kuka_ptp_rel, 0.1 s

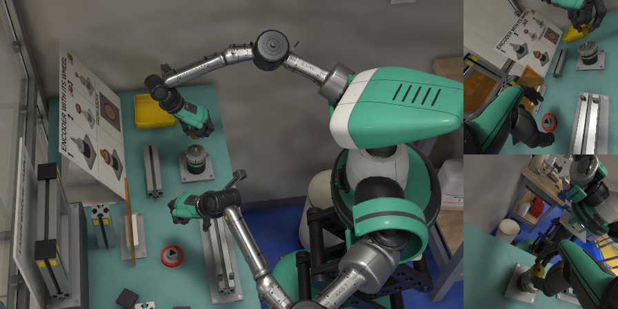R joints 117 24 -121 59 134 -114 -152, 512 -211 146, 0 0 -100, -100 -2 0, 24, tips 14 27 124, 24 66 125, 6 66 125, -10 43 56, -22 42 51. L joints 95 53 -79 115 74 -67 32, 503 97 152, -1 0 -100, -85 53 1, 68, tips 15 -5 124, 24 -88 126, 6 -88 126, -10 -40 66, -22 -39 60. Torso joints 240. Base. Camera 437 942 1502, -2 -62 -78, -100 -2 4

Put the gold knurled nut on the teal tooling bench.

R: PTP_REL {A1 -0.23, A2 2.94, A3 -1.25, A4 -0.82, A5 2.45, A6 2.18, A7 4.76}
R: GRIP(8.5)
R: SET_thumb({thumb_x 0.5, thumb_y 2.2, thumb_z -1.0})
R: SET_middle({middle_x 0.0, middle_y -1.2, middle_z -0.1})
L: PTP_REL {A1 -1.45, A2 -0.42, A3 -0.61, A4 -3.53, A5 0.51, A6 2.44, A7 -3.89}
L: GRIP(68.5)
